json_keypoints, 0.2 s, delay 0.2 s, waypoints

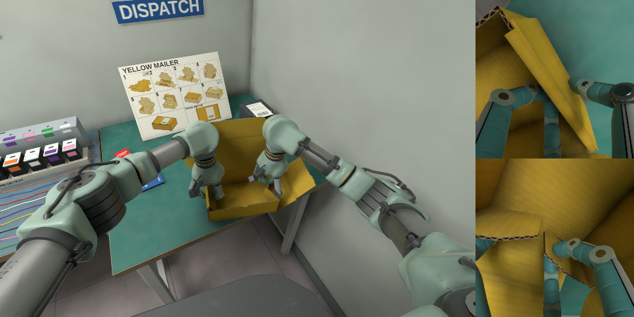R 543 -275 844, 15 -3 -99, 99 -4 15, 41, tips 0 -71 147, 7 2 141, -6 -2 141. L 556 -86 836, 0 -4 -100, 11 99 -4, 15, tips 0 26 144, 7 -8 141, -5 -8 139. Base. Head -18 44. Camera 101 -27 1430, 69 -22 -69, -31 -95 0
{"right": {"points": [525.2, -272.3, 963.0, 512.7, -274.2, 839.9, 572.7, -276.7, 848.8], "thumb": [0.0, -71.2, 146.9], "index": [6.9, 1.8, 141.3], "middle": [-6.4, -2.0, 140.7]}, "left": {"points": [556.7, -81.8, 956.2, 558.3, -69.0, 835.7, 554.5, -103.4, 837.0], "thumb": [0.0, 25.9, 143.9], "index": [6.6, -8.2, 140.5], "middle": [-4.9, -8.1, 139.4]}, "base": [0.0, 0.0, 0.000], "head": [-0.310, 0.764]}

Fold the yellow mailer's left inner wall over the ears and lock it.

{"right": {"points": [525.1, -272.4, 959.5, 519.6, -274.6, 837.5, 564.5, -276.6, 843.9], "thumb": [0.0, -71.4, 146.9], "index": [-4.3, -1.6, 135.0], "middle": [3.9, -0.7, 136.5]}, "left": {"points": [559.6, -72.8, 948.1, 559.3, -70.6, 827.7, 557.1, -90.4, 829.0], "thumb": [0.0, 3.0, 133.9], "index": [-12.4, 6.8, 125.5], "middle": [11.1, 5.9, 126.4]}}
